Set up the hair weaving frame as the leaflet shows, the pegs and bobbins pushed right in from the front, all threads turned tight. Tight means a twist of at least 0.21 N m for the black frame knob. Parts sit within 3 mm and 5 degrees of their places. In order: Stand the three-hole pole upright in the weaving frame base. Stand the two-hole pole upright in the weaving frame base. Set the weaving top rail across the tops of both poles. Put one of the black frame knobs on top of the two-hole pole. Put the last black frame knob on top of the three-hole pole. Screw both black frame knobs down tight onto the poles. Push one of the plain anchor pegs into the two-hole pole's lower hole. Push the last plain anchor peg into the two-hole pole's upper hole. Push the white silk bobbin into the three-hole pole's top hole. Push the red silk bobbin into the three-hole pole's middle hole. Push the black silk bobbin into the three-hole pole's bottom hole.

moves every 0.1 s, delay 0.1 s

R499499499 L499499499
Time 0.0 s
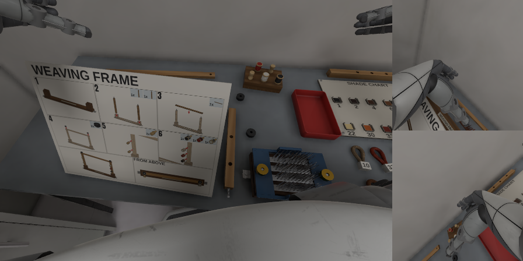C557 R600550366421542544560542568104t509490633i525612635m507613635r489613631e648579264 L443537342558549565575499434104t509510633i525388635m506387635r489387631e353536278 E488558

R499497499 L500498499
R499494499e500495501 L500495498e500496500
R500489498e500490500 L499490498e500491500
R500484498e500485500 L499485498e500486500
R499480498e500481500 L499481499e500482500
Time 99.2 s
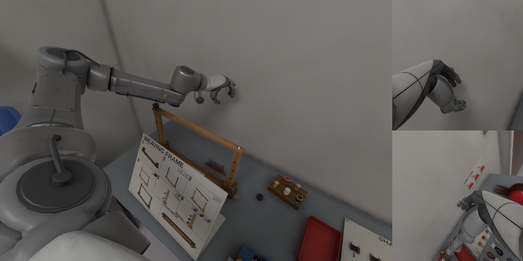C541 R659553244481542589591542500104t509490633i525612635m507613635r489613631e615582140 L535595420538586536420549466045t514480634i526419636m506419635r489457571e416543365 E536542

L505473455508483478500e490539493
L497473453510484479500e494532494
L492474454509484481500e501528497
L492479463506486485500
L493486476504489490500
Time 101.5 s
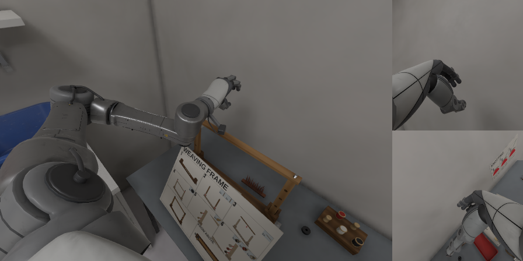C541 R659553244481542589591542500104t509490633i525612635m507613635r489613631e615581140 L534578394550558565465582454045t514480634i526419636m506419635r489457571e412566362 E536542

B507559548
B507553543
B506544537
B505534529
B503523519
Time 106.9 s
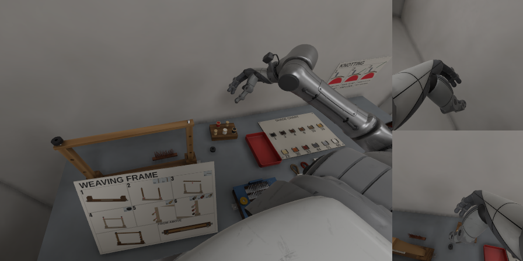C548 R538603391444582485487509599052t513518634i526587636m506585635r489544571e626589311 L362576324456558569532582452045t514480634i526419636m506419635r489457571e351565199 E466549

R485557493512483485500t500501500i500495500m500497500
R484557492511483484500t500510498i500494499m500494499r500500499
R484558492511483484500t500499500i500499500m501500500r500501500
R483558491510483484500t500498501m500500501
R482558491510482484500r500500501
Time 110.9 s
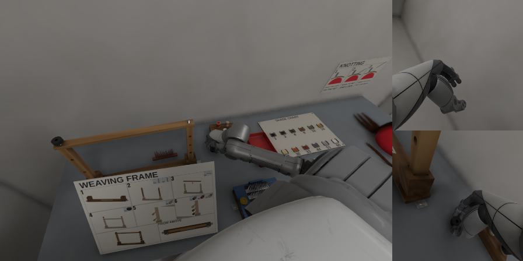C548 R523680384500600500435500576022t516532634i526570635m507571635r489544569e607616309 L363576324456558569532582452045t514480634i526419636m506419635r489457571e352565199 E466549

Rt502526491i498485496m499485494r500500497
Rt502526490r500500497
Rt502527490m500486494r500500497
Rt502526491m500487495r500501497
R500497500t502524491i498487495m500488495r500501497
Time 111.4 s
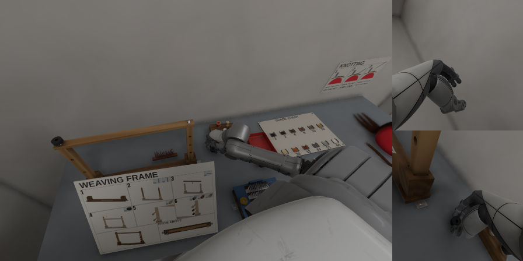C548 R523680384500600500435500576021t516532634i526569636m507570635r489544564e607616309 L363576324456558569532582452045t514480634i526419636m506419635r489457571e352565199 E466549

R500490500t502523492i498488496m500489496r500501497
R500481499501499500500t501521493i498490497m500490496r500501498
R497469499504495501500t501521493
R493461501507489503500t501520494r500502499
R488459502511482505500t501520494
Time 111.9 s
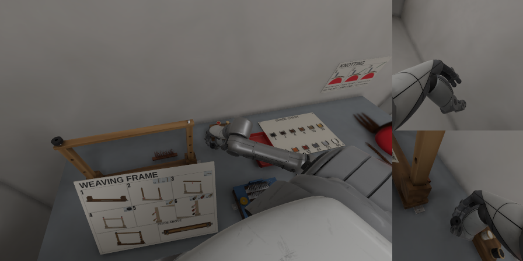C548 R522669384499600504431496572021t516532634i526569635m507570635r489546561e609613311 L363576324456558569532582452045t514480634i526419636m506419635r489457571e352565199 E466549

R485460503515478507500t501520494
R484462504516476508500t501520494
R485464504516476508500t501520494
R485465505517476508500t501520494
R484468505517475508500t501520494
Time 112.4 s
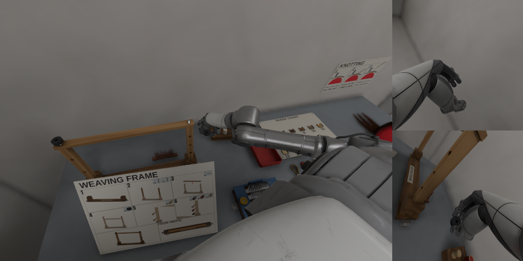C548 R513649388481594528410472533022t515532634i526569635m507570635r489547560e618597318 L363576324456558569532582452045t514480634i526419636m506419635r489457571e351565199 E466549

R484469505516475507500t501520494
R485470505515477507500t501520494
R486471504515478507500t501520494
R487472504515478506500t501520494
R489472504515478506500t501520494
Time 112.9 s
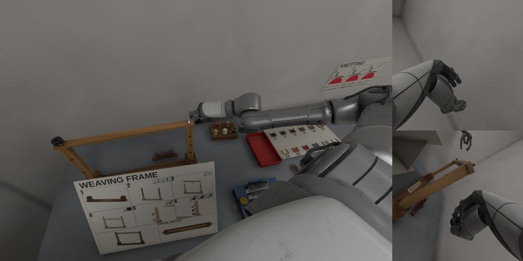C548 R504634390457581540410459487022t515532634i526569635m507570635r489547560e619570335 L363576324456558569532582452045t514480634i526419636m506419635r489457571e351565199 E466549

R489472503515478506500t501520494
R487473501516477505500t501520494
R486474500517477505500t501520494m500491497
R485475499518476505500t501520494
R485476498518476504500t501520494
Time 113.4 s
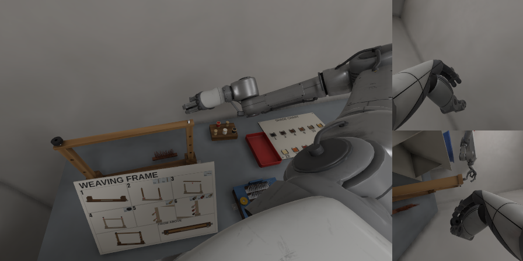C548 R495617392431561538432464436022t515532634i526569635m507570635r489547560e610551348 L363576323456558569532582452045t514480634i526419636m506419635r489457571e352564198 E466549

R484476496518476504500t501520494
R484476495518476504500t501520494
R484478494519476503500t501520494
R484478493520477503500t501519494
R484480490520477503500t501519494
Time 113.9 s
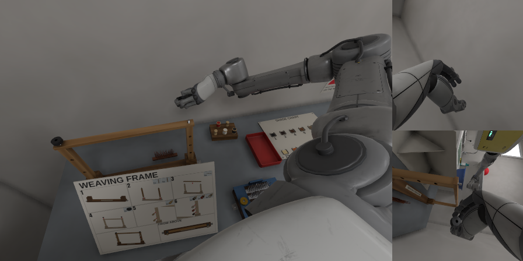C548 R486604389414545522470489405022t515532634i526569635m507570636r489547560e601549355 L363576323456558569532582452045t514480634i526419636m506419635r489457571e352564198 E466549

R484481489520477503500t501519494
R484482488519477502500t502520494m499490496
R486483489518479502500t502521494
R492490493511487501500t502521494
R498496496t502521493m500490496
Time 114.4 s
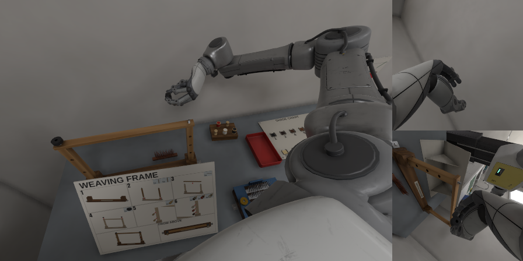C548 R479596384407537501507521403022t515532634i526569635m506570635r489547560e591547361 L363576323456558569532582452045t514480634i526419636m506419635r489457571e352564198 E466549

Rt502520493
R501498499500500500500t501520493
R499498499502498500500t501519494
R494493494508490500500t502521493i498489496
R489488489515482500500t502522493i498488496m500489496
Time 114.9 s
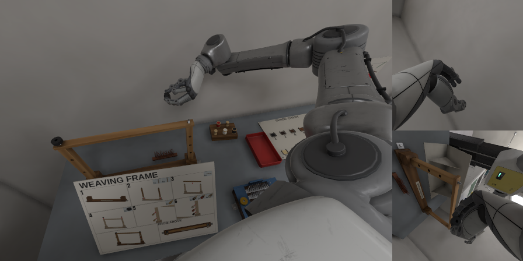C548 R477594383407537497514527405021t516532634i526569635m507570635r489547560e589546362 L363576323456558569532582452045t514480634i526419636m506419635r489457571e351564198 E466549

R487486487519478500500t502522492
R488487486520477500500t502524492m500488495e475486510
R489489486519477499500t502524492i497488496e475483509
R491490485519477498500t502524492e475485508
R492492485519477496500t502524492e473486508
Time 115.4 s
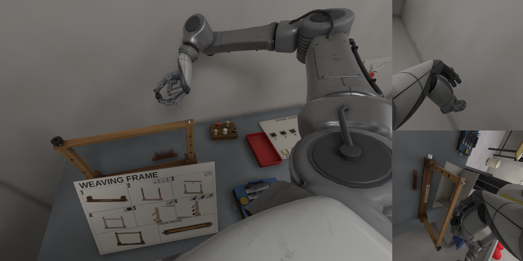C548 R472588375414543473549556433021t516532634i526569635m507570635r489547560e579540367 L363576323456558569532582452045t514480634i526419636m506419635r489457571e352564198 E466549

R493494485519477496500t502524492e473485507
R495496485519478495500t502524492
R497497485519478493500t502524492
R500497486520478492500t502524492
R502499487520479492500t502524492
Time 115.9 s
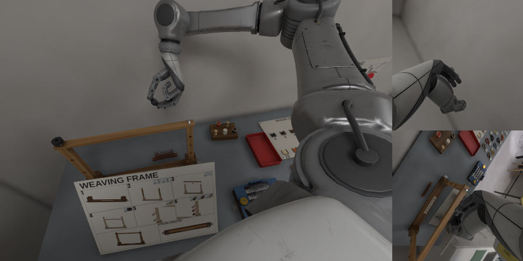C548 R469587367435564459574565483021t516532634i525569635m507570635r489547560e567531370 L363576323456558569532582452045t514480634i526419636m506419635r489457571e352565198 E466549

R505500488519480490500t502524492
R508501489519480489500t502524492
R511503492519480489500t502524492
R515504493519480488500t502524492
R520503495519480487500t502524492
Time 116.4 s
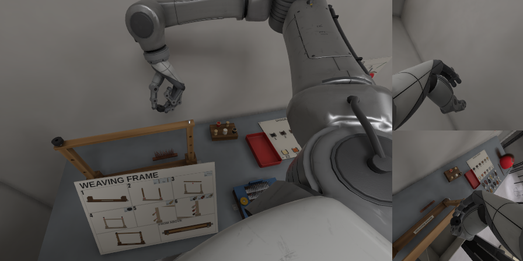C548 R475590363464587467581547535021t516532634i525569635m507570635r489547560e557522370 L363576323456558569532582452045t514480634i526419636m506419635r489457571e352565198 E466549

R523503497519480487500t502524492e488483496
R527503499519480488500t502524492
R529504501517481489500t502524492
R526507501514482491500t502524492
R522511501510484493500t502524492
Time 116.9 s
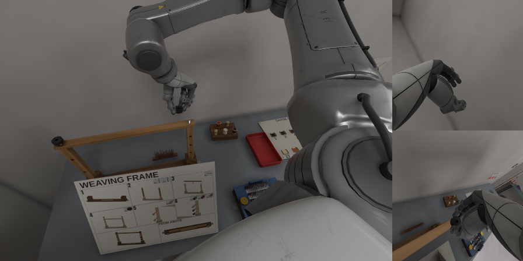C548 R489592363493599491567511573021t516532634i525569635m507570635r489547560e554513368 L363576323456558569532582452045t514480634i526419636m506419635r489457571e352564198 E466549

R516513501506488496500t502524492
R510515500504493497500t502524492
R505510500502496499500t502524492
R503505499t502524492
R502501499500500500500t502524492
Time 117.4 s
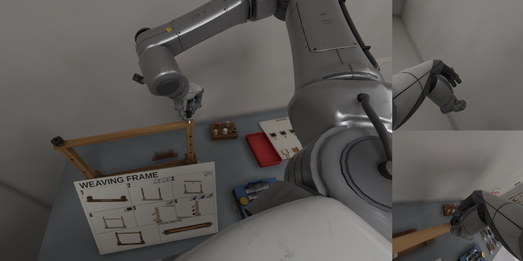C548 R494598364500600500554500584021t516532634i525569635m507570635r489547560e555515368 L363576323456558569532582452045t514480634i526419636m506419635r489457571e352564198 E466549

R502500499t502524492
Rt502524492
Rt502524492
Rt502524492
Rt502524492m499488495
Rt502524492
R501503499t502524492
R502506500t502524492
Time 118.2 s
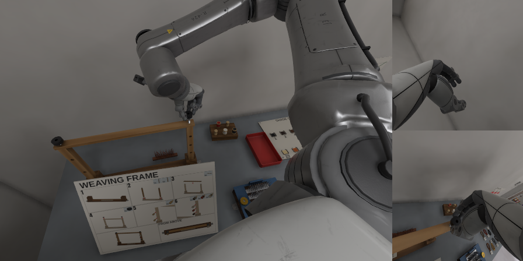C548 R495599364500600499554500584021t516532634i525569635m507570635r489547560e555515368 L363576323456558569532582452045t514480634i526419636m506419635r489457571e352564198 E466549

R502505500t502524492
R502502500t502524492
R501501499t502524492
Rt502524491
Rt501524491
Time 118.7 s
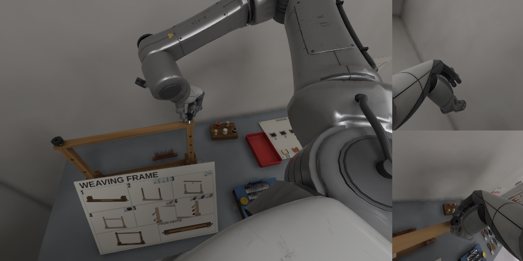C548 R495601364500600499554500584021t516532634i525569635m506570635r489547560e555516369 L363576323456558569532582452045t514480634i526419636m506419635r489457571e352564198 E466549

Rt501525491
Rt501525491i498487496
Rt502526491i498486496m500487495
Rt501526491
Rt501526491
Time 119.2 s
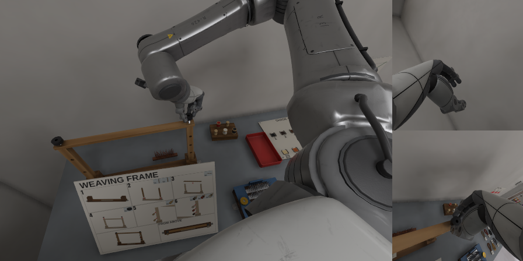C548 R495601364500600499554500584021t516532634i526569635m507570635r489547560e555516369 L363576323456558569532582452045t514480634i526419636m506419635r489457571e352564198 E466549

R501501500t501525492i498487496m499488495
R502503500t501523492i498488496
R502505499t501522493m500489496
R501504499t501521493i498489496
R501503499t500521493m500490496
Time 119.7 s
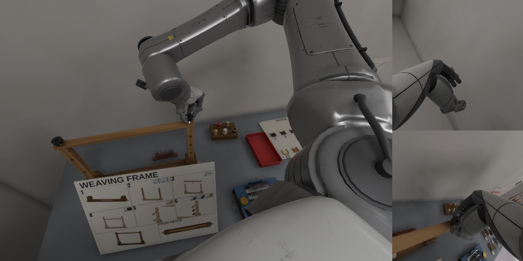C548 R495603364500600499554500584021t516532634i526569636m506570635r489547560e555517369 L363576323456558569532582452045t514480634i526419636m506419635r489457571e352564198 E466549

R501502499t500520494
R501501499t501522493m499489496
Rt501523492i498488496m500488495
Rt501524491
Rt501524491
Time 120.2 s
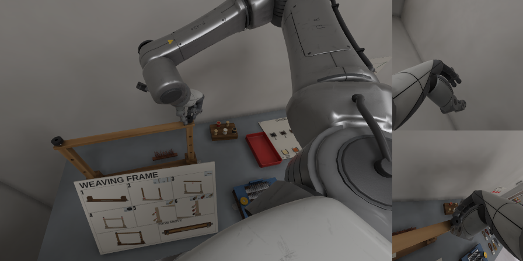C548 R495604364500600499554500584021t515532634i526569635m506570635r489547560e554518369 L363576323456558569532582452045t514480634i526419636m506419635r489457571e352564198 E466549

Rt501525491i498488496
Rt501526491i498487496m499488495
Rt501526491m499487495
Rt501526491m499488495 L502499500500501500500
Rt501525491 L509498504501505499500
Rt501525491i498488496 L518498510501510499500
Rt501524491 L529500518502517498500
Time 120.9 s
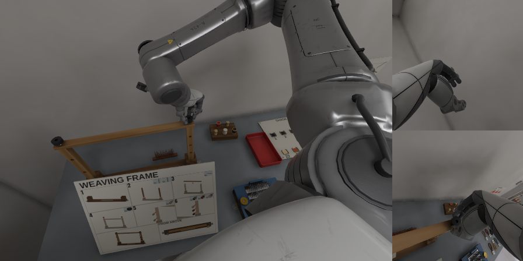C548 R495604364500600500554500584021t516532634i526569635m506569635r489547560e554518369 L365576325460558571530582451045t514480634i526419636m506419635r489457571e352564198 E466549

Rt501524492 L538503524503523497500e500509509
Rt501524492 L542505528502526497500e500511514
Rt501524492 L544505530500527498500e501514521
Rt501524492 L546506531497526500500e500511528
Rt501524492m500489496 L546506531494525502500e499503536
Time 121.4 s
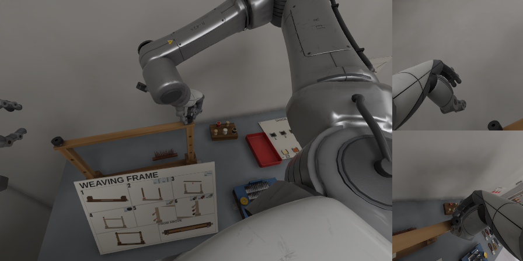C548 R495604364500600500554500584021t516532634i526569635m506569635r489547560e554518369 L385578338492557582513582444045t514480634i526419636m506419635r489457571e352570205 E466549

Rt501524492 L545506531491524505500e497488542
Rt501523492 L544506531490521509500e497474549
Rt501523492 L542508529490517512500e499465552
Rt500523492 L540510526491512514500e503460554
R501499499t500523492 L534512520493505514500e506459549
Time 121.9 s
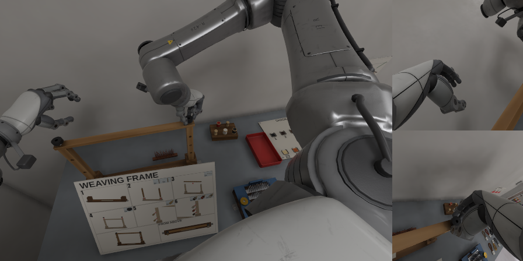C548 R495604364500600500554500584021t515532634i526569635m506570635r489547560e554518369 L412584356514571569475570433045t514480634i526419636m506419635r489457571e352561228 E466549

Rt501523492 L524512512494499513500e508459542
Rt501523492 L505510499489495510500e507451525
Rt501524492 L487508488482494506500
Rt501524492 L474505481478495503500
Rt501523492 L468502479476497500500
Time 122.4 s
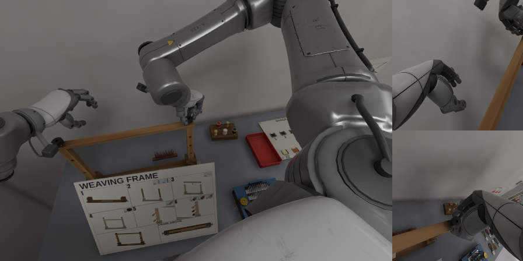C548 R495605364500600500554500584021t515532634i526569635m506570635r489547560e554518369 L415591356498586551467548419045t514480634i526419636m506419635r489457571e355536244 E466549

Rt500523492 L468501479476498499500
Rt500523492 L470501480477499498500
Rt500523492 L471503482479499498500
Rt500523492 L474506484481499499500
Rt500523492 L481508489486500500500
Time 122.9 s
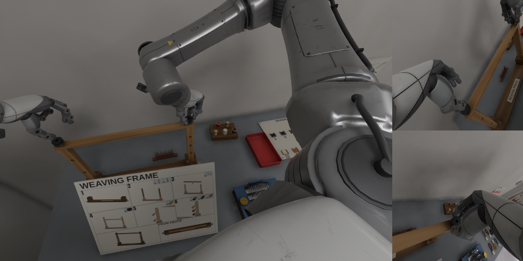C548 R495605364500600500554500584021t515532634i526569635m506569635r489547560e554518369 L398594345500599513470512405045t514480634i526419636m506419635r489457571e364503243 E466549

Rt500524492 L488509493491500500500
Rt500524492 L495508495495500500500
Rt500523492 L498504497497500500500
Rt500523492 L500501498
Rt500523492
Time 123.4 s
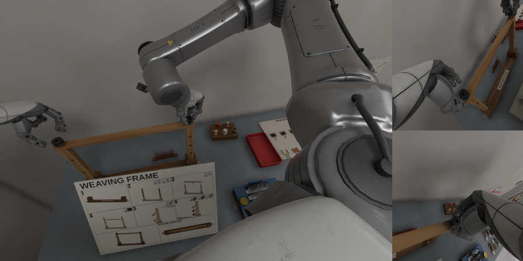C548 R495604364500600500554500584021t515532634i526569635m506570635r489547560e554518369 L393598342501600500470500405045t514480634i526419636m506419635r489457571e373493250 E466549

Rt500523492
Rt500524492
Rt500524492
Rt500523492
Rt500523492 L501500499
Rt500523492 L501505499
Rt500523492 L501511499
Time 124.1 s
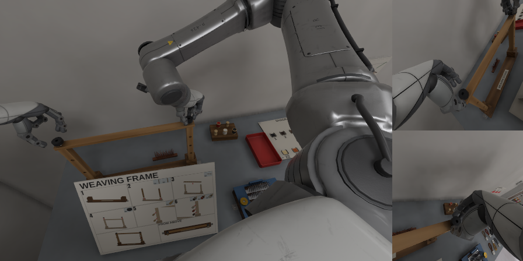C548 R495605364500600500554500584021t515532634i526569635m506569635r489547560e554518369 L393598342500600500470500405045t514480634i526419636m506419635r489457571e373493250 E466549

Rt500524492 L500514499500500501500
Rt500524492 L500512499
Rt500523492 L501506499
Rt500523492 L501502498
Rt500523492
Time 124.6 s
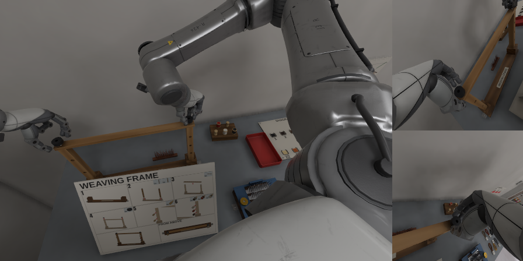C548 R495605364500600500554500584021t515532634i526569635m506570635r489547560e554518369 L393604342500600500470499405045t514480634i526419636m506419635r489457571e371498252 E466549

Rt500524492
Rt500518495i498491498m500492497 Lt500498500i500502500m500501500
R500498499t500506499i499497499m500497499 Lt501495500i500505500m500504500
R500497499501498500500t500499500i500501500m500501500 L500498498500498500500t500494500i500503500m500502500
R500497499501488500500 L500498498500489500500t500500501
R500498499500476500500i500501500m500501500 L501499498501477500500t499500500i500501500m501500500e499502499
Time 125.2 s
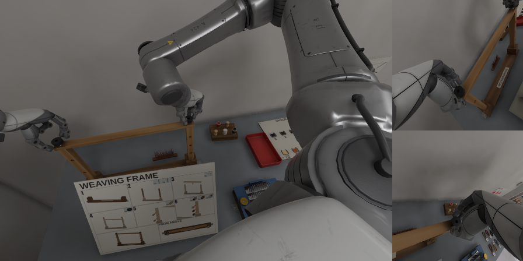C548 R495604364500600500551500586025t515530634i526570635m506571636r489547560e554518369 L393604341500600500473500404037t514475634i525422636m506422635r489457571e370498251 E466549

R501499498500462500500t500500499e530492492 L502499499501465500500t500492498i500506499m500505499r500500499e496508500
R502499498500453500500t500498500i500503500m500503500 L502498500501456500500t500499500i500501500m500502501r501500500e491520502
R502498499500449500500t499494500i500505500m500506500r500499503 L501499498499452501500r500500501e490528509
R501499499500447501500t499495500i500505500r500497507 L500500498499451501500m500499501r500500501
R501499500500447501500t500498500m500502500r500497507 L501501499499451501500
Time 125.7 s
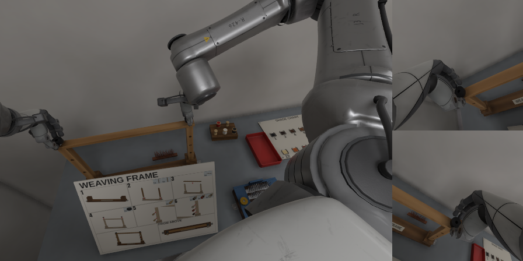C548 R495603364501600500484500599031t515527634i526573635m506575636r489547561e572514364 L393603342500600500537500407034t515474634i526424635m507424636r490457571e367504251 E466549

R502499500500449501500i499501500r500498506e548501476 L502500500500452501500e525498541
R501499499499454501500r500499504 L501499499500452501500
R500498499499462502500r500500503 L500500498499451501500e530499541
R499498501500478502500 L500500499499451501500
L500499499499452501500e529506536
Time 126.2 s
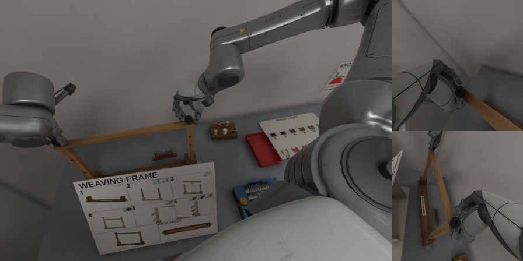C548 R495603364501600500412501547035t514525634i525576635m506577636r489543571e594514352 L392604342500600501598500482036t514475635i525423636m507424636r489457572e377505269 E466549

L500500498499457500500
L501499498499465500500
L501499498499479500500
hold
hold
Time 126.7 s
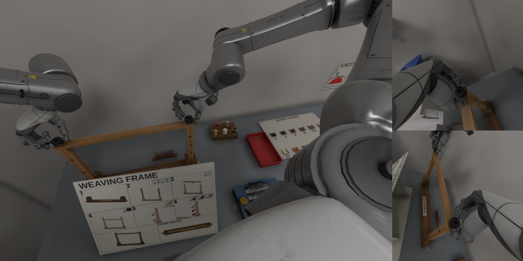C548 R495603364501600500411500545035t514525634i525576635m506577636r489544571e595515351 L393603341500600500591500542036t514475635i525423636m507424636r489457572e387508280 E466549

hold
hold
R499499498
L499500499
R499499497 L499500498
hold
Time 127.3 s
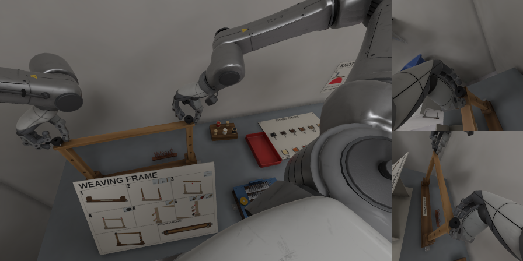C548 R495603364501600500411500545035t514525634i525576635m506577636r489544571e595515352 L393603341500600500591500541036t514475635i525423636m507424636r489457572e387508281 E466549

R499499498
hold
R500500498t500503500i500497500m500496500 Lt501495500i500504500m500505500
R501500497t501504500i500495500m500494499 L500500499t501493500i500505500m500506500
R501500496500506500500t501504500i500495500 L500500499500506500500i500505500m500506500
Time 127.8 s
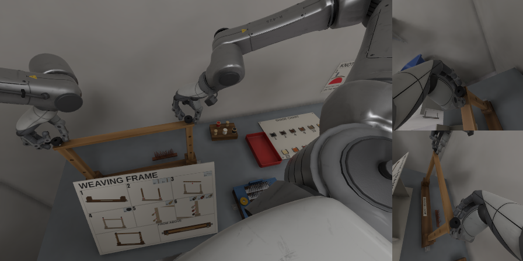C548 R495604364501600500411500545032t515527634i525574635m506574636r489544571e595515352 L393604341500600500591500541031t515473635i526426636m507426636r489457572e387508281 E466549

R501500497500518500500t501503500i500495500m500495500 L500500499500516500500t500498500m500501500
R500500497500532499500t500503500 L499499498501529500500t500494498i500503499m500503498r500500499e490494488
R499499498500545499500i500499500m500499500 L499500497501540500500t501485496i499506498m500507497r500500497
R498498499501553500500t501511497i499496498m500496497r500500498 L499499498501547500500t502477492i499510496m500511495
R498499499501555500500t502519494i499492497m500492496r500500497 L499499498500549500500t502479493i499510497r500500497e474499468
